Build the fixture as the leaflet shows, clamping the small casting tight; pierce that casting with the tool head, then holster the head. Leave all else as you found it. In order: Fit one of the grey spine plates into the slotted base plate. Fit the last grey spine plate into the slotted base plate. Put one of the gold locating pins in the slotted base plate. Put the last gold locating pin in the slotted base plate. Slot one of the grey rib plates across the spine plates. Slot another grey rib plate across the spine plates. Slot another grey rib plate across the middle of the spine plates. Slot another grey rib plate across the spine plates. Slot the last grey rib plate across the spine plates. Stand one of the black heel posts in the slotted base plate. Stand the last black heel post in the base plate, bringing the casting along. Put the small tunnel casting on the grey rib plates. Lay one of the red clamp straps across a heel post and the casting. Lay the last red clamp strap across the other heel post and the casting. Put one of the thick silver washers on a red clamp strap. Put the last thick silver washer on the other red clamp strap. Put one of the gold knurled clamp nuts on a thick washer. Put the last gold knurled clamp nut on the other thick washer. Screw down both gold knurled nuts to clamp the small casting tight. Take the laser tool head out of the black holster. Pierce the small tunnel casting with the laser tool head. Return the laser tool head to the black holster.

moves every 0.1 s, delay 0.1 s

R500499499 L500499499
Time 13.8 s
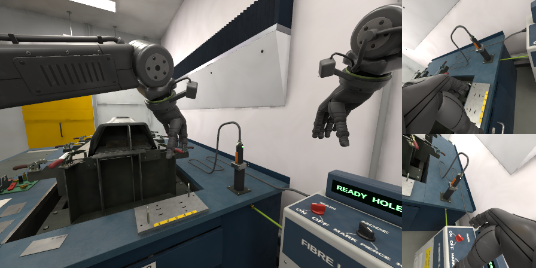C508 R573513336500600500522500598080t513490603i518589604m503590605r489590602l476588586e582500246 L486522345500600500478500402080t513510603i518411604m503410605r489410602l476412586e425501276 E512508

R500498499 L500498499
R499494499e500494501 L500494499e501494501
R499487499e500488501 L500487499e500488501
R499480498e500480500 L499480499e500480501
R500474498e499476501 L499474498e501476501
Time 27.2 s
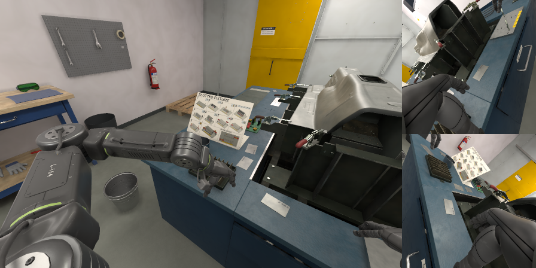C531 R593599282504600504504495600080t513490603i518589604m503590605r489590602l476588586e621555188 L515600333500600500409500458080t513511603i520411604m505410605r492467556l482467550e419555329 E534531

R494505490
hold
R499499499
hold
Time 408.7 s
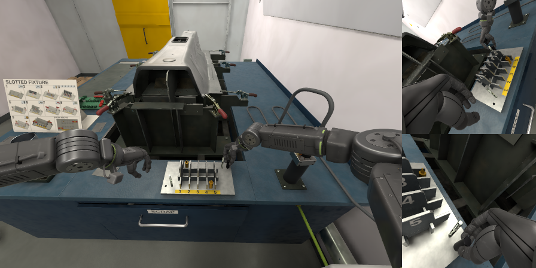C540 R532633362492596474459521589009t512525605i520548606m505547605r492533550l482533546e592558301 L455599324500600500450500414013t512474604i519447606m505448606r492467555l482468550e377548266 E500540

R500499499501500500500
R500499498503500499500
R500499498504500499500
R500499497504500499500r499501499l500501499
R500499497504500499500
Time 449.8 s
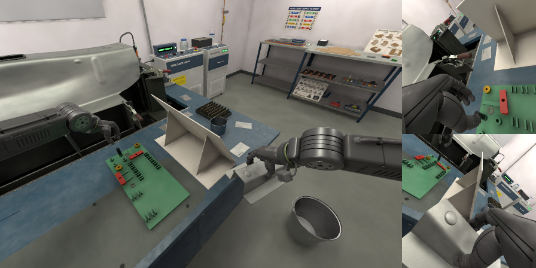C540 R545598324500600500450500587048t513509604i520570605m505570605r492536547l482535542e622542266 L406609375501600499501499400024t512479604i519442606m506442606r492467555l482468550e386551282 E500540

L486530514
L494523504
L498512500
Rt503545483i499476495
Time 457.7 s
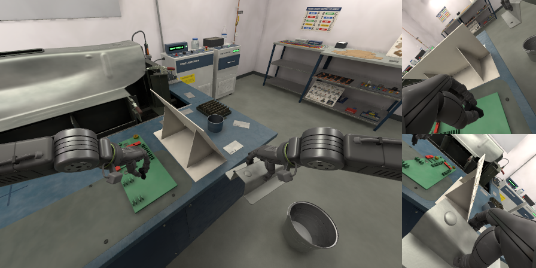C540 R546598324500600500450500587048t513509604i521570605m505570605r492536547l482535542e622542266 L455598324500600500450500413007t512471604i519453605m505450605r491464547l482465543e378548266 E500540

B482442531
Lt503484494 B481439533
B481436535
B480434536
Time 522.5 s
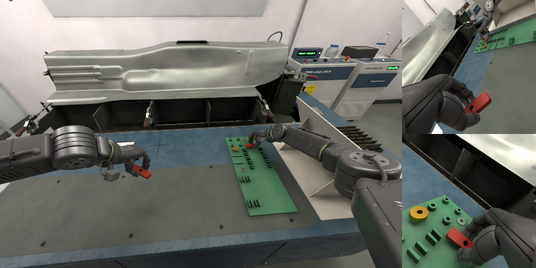C540 R568638393482598504477492597017t512523604i520553605m505553605r492534555l482533550e590571300 L454597324500600500449500414015t513475604i520447605m506448605r492465548l482466543e377546265 E500540

Rl501500498 Lm499508497r500499499l500499499
Ri498490497m499492497r500500498l500500498
Rr500500498l500500498
Rr500500498l500500498
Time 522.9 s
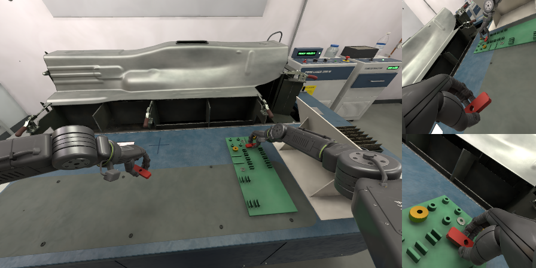C540 R568638393482598504477492597015t512525604i520552606m505553605r492534552l482533547e590571300 L454597324500600500449500414015t513475604i520447605m505448605r492465547l482465543e377546265 E500540

Rr500500498l500500498
hold
R500492499r500500498l500501498
R500481499
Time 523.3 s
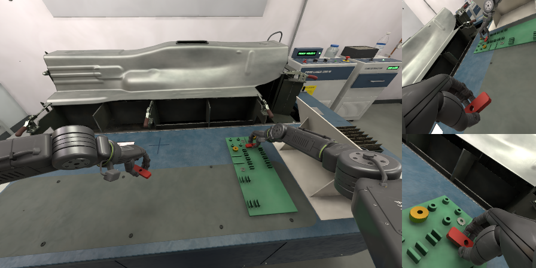C540 R568638393482598504477492597015t512525604i520552606m505553605r492533550l482533545e590571300 L454597324500600500449500414015t513475604i520447605m505448605r492465547l482465542e377546265 E500540

R499467496e511474499
R498457490500500499500r499501499l500501499e518465495
R495455479500498498500e525461489
R491460464499496497500e530458481 Le500500501
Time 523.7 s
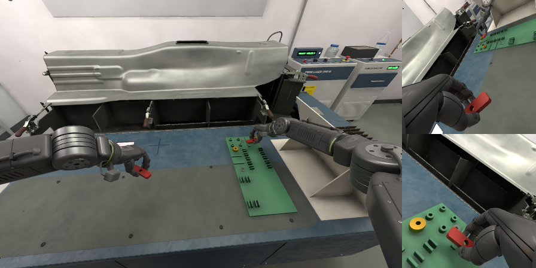C540 R567626391483598504477492597015t512525604i519552606m505553605r492534548l482534543e596561298 L454598324500600500449500414015t513475604i520447605m505448605r492465547l482465542e377546265 E500540

R487468451499494497500e532458475
R485473443499494497500r500501499e531463472
R483477439499493496500e530473469
R483478439499493496500e528485469
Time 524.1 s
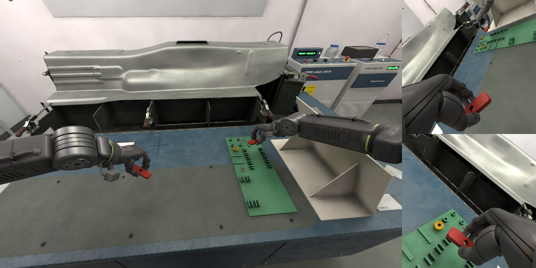C540 R562616374487599503470493595015t512525604i519552606m505553605r491535547l482535543e607547288 L454598324500600500449500414015t513475604i520447605m505448605r492465547l482465542e377547265 E500540

R482478439499493496500
R483478440499493496500
R483478440499493496500
R483478440498493496500
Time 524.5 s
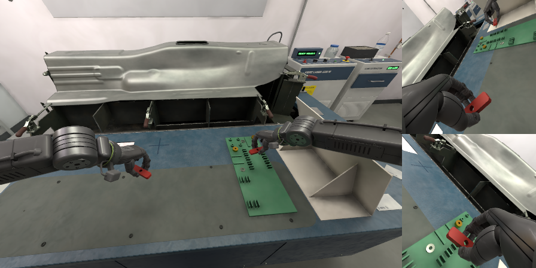C540 R557609354492600502463495593015t512525604i519552606m505553605r491535547l482535543e616545277 L454598324500600500449500414015t513475604i520447605m505448605r492465547l482465542e377547266 E500540

R482478440498493496500e514492474
R482478441498493495500
R483479443499493495500
R485480446499493496500
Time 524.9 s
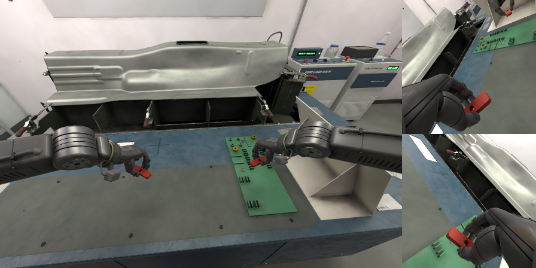C540 R551601334497600501456498590015t512525604i519552606m505553605r491535547l482535543e621542268 L454597325500600500449500414015t513475604i520447605m505448605r492465547l482465542e377547266 E500540

R488484457499495497500
R493491474
R497496488
hold
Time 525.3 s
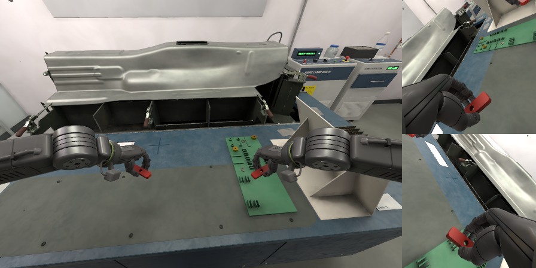C540 R548598324500600500452500588015t512525604i519552606m505553605r491535547l482535543e623543264 L454597325500600500449500414015t513475604i520447605m505448605r492465547l482465542e377547266 E500540

R500499499499499500500
R500499499
hold
hold
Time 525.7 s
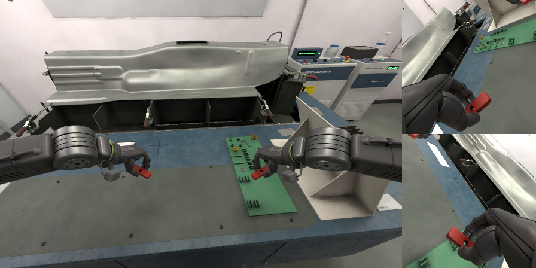C540 R548598323500600499451500587015t512525604i519552606m505553605r491535547l482535543e623542264 L454597325500600500449500414015t513475604i520447605m505448605r492465547l482465542e377547266 E500540

hold
B498498501
Rt501517494r500501499l500501500 B494496504
B490493506
B485489509
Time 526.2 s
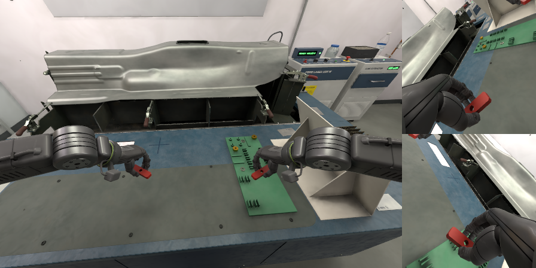C540 R548598323500600499451501587015t512525604i519552606m505553605r492536547l482535543e624542263 L454598324500600499449500414015t513475604i520447605m505448605r492465547l482465542e378546264 E500540

B481485511
B477482513
B473480516
B469477518
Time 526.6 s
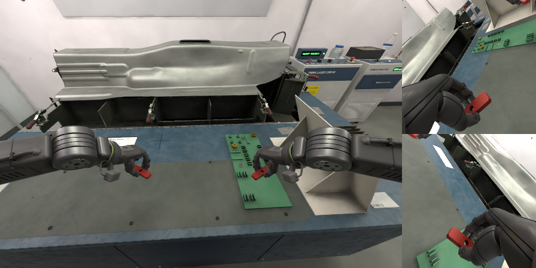C540 R548598323500600499451501587015t512525604i519552606m505553605r492536547l482536543e624542263 L454597324500600500449500414015t513475604i520447605m505448605r492465547l482465542e378546263 E500540

B466474520
B463471522
Lt500483494r499499500 B459469524
B456466526
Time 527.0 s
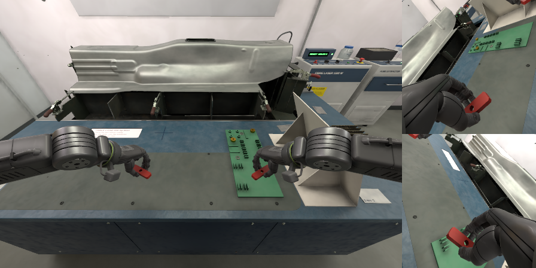C540 R548598323500600499451501587015t512525604i519552606m505553605r492536547l482536543e625542262 L454597324500600500449500414015t513475604i520447605m505448605r492465547l482465542e379547262 E500540

B453464528
B451462529
B449460530
B447458532
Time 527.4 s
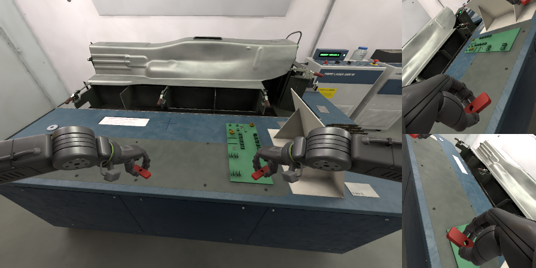C540 R548597323500600499451501587015t512525604i519552606m505553605r492536547l482536543e625542262 L454597325500600500449500414015t512475604i520447605m505447606r491464547l482465542e379547261 E500540

B445457533
B443456534
B442455534
B442454535
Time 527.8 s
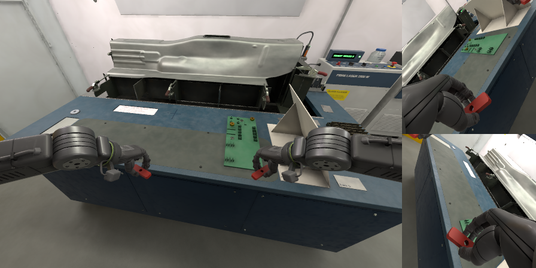C540 R548598323500600499451501587015t512525604i519552606m505553605r492536547l482536543e625542262 L454597325500600500449500414015t511475604i520447605m505447606r491464547l482465542e379547261 E500540

Lt503483494 B442454535
B441454535
B441453535
B441454535
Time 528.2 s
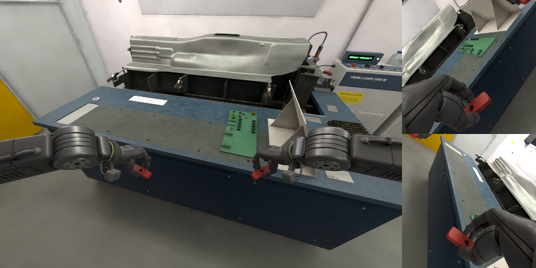C540 R548598323500600499451501587015t512525604i519552606m505553605r492536547l482536543e625542262 L454598325500600500449500414015t512475604i520447605m505447606r491464547l482465542e379547261 E500540

B442455535
B443455534
B444456533
B446458532
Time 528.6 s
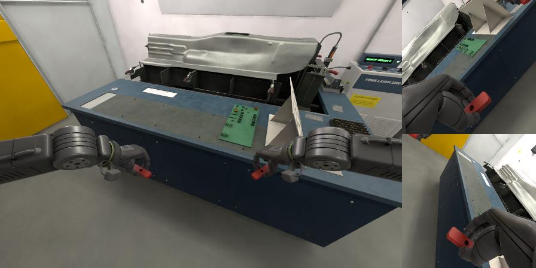C540 R548598324500600499451500587015t512525604i519552606m505553605r492536547l482536543e625542263 L454597325500600500449500414015t513475604i520447605m505447606r491464547l482465542e379547262 E500540

B448460531
B450461530
B452463528
B455465527
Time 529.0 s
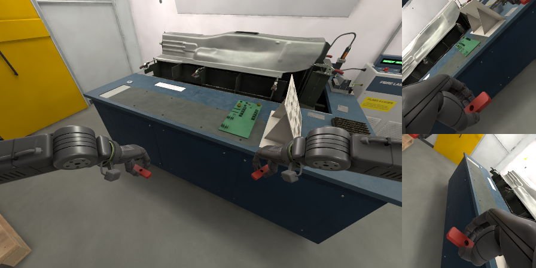C540 R548598324500600499451500587015t512525604i519552606m505553605r492536547l482536543e624542263 L454597325500600500449500414015t513475604i520447605m505447606r491464547l482465542e379547262 E500540

B458467525
B461470523
B464473521
B468475519
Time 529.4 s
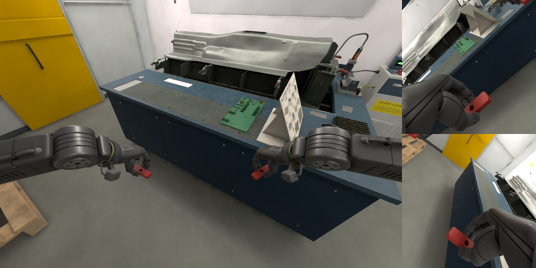C540 R548598324500600499451500587015t512525604i519552606m505553605r492536547l482536543e624542263 L454597325500600500449500414015t513475604i520447605m505447606r491464547l482465542e378547263 E500540

B472478517
B476482514
B479485512
B483487510
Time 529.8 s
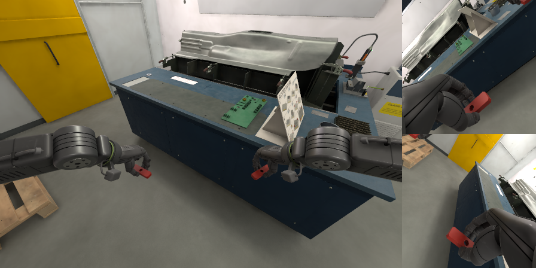C540 R548598324500600499451500587015t512525604i519552606m505553605r492536547l482536543e622542265 L453597325500600500449500414015t513475604i520447605m505447606r491464547l482465542e377547266 E500540

Lt501484495i498509497m500509496 B488491507
B492494504
B496497502
B498498502
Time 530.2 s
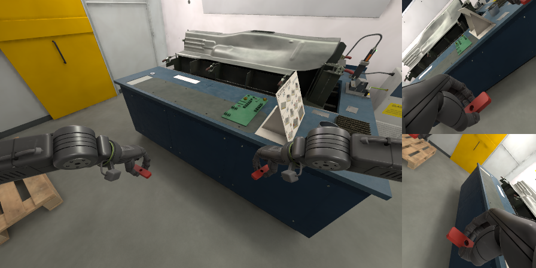C540 R548598324500600499451500587015t512525604i519552606m505553605r492536547l482536543e623542264 L454597325500600500449500414015t512475604i520447605m506447605r491464547l482465542e377547266 E500540

B496497503
B491494506
R501498497501500500500 B486490508
B481487511
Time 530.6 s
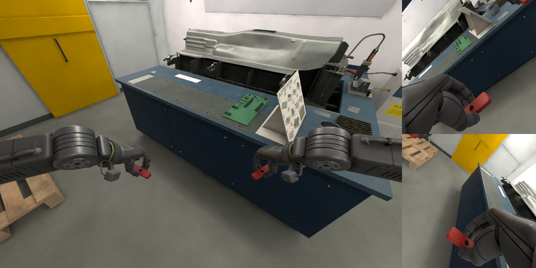C540 R548598323500600499451501587015t512525604i519552606m505553605r492536547l482536543e624542262 L454598324500600499449500414015t512475604i520447605m506447605r491464547l482465542e378546263 E500540

B477484513
B474481515
B470478518
B467475520
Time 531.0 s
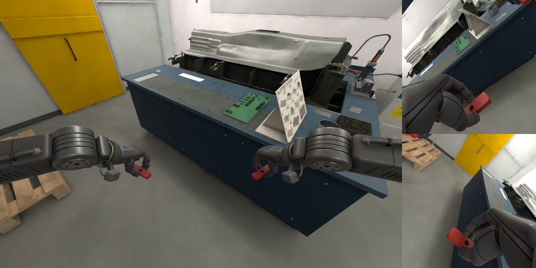C540 R548597323500600500451500587015t512525604i519552606m505553605r492536547l482536543e623543264 L454597324500600500449500414015t512475604i520447605m506447605r491464547l482465542e377547266 E500540

B463472522
B459470524
B456468527
B454466528
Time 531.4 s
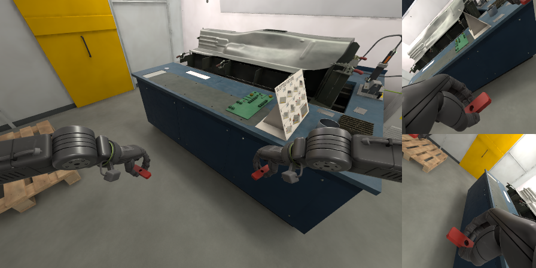C540 R548598323500600500451500587015t512525604i519552606m505553605r492536547l482536543e624543262 L454597324500600500449500414015t512475604i520447605m506447605r491464547l482465542e378547261 E500540

B451463529
B449461531
B447460533
B445459533
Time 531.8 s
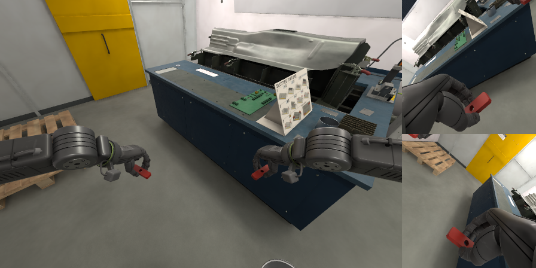C540 R548597323500600500451500587015t512525604i519552606m505553605r492536547l482536543e625543262 L454597325500600500449500414015t512475604i520448605m506447605r491464547l482465542e379547261 E500540

B443457534
B442456535
B441455536
B440455536
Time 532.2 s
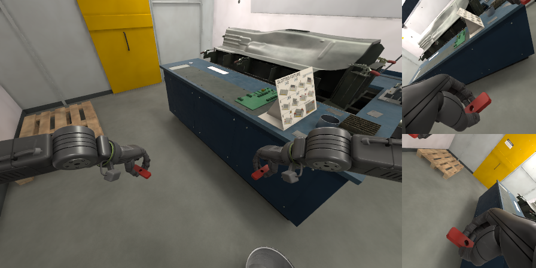C540 R548597323500600500451500587015t512525604i519552606m505553605r492536547l482536543e625543262 L454597325500600500449500414015t512475604i520448605m506448605r491464547l482465542e379547261 E500540

B440455536
B440455536
B440454536
B441455536
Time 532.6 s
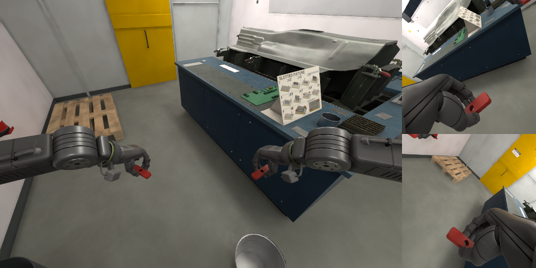C540 R548597323500600500451500587015t512525604i519552606m505553605r492536547l482536543e625543262 L454597325500600500449500414015t512475604i520448605m506448605r491464547l482465542e379547261 E500540

B442456535
B443457534
B444458534
B446459533
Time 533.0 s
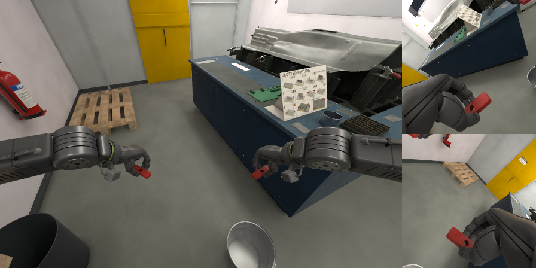C540 R548598324500600500451500587015t512525604i519552606m505553605r492536547l482536543e625543263 L454597325500600500449500414015t512475604i520448605m506448605r491464547l482465542e379547261 E500540

Lt502483494i499507497 B448461531
B450463530
B453465528
B456467527
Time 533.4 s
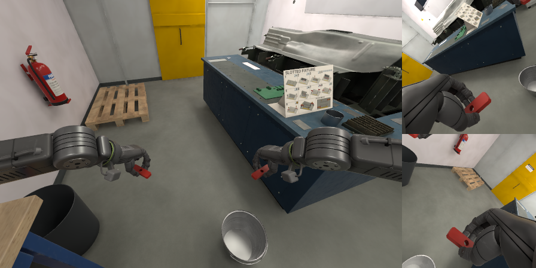C540 R548598324500600500451500587015t512525604i519552606m505553605r492536547l482536543e624543263 L454597325500600500449500414015t512475604i520447605m506447605r491464547l482465542e378547263 E500540

B458469525
B461471523
B465474521
B469477519
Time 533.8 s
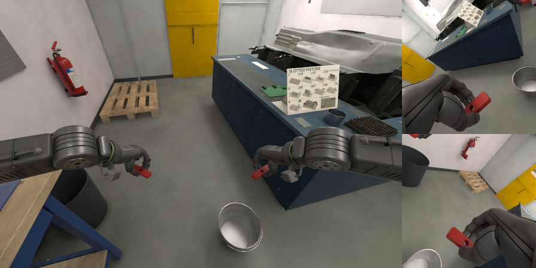C540 R548598324500600500451500587015t512525604i519552606m505553605r492536547l482536543e624543264 L454597325500600500449500414015t512475604i520447605m506447605r491464547l482465542e378547264 E500540

B473480516
B477483514
B481486511
B484489509
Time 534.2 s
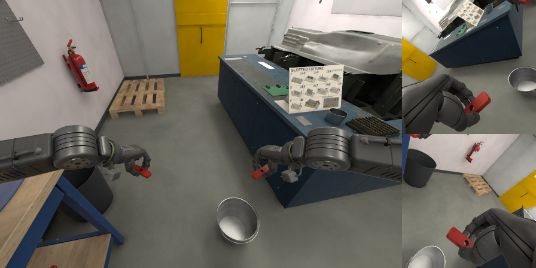C540 R548598324500600500451500587015t512525604i519552606m505553605r492536547l482536543e623543264 L454597325500600500449500414015t512475604i520447605m506447605r491464547l482465542e377547265 E500540

B489492507
B493496504
hold
hold
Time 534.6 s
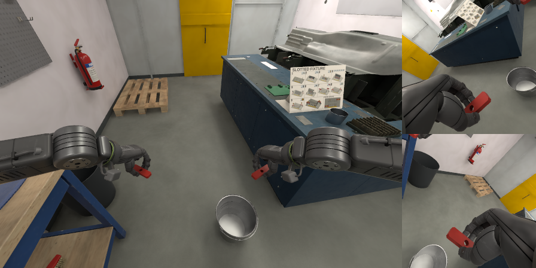C540 R548598324500600500451500587015t512525604i519552606m505553605r492536547l482536543e622543264 L453597325500600500449500414015t512475604i520447605m506447605r491464547l482465542e377547266 E500540

hold
hold
hold
hold
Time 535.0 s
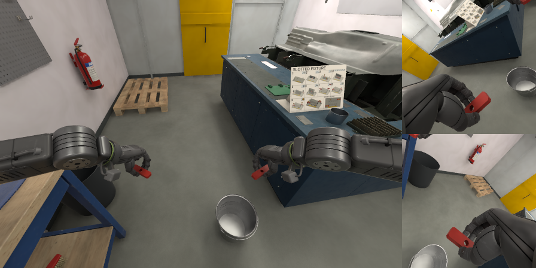C540 R548598323500600500451500587015t512525604i519552606m505553605r492536547l482536543e623543264 L454597325500600500449500414015t512475604i520447605m506447605r491464547l482465542e377547266 E500540

B500497500
B501492500
Lt502484495i500507498m499510496 B502487501
B503482501
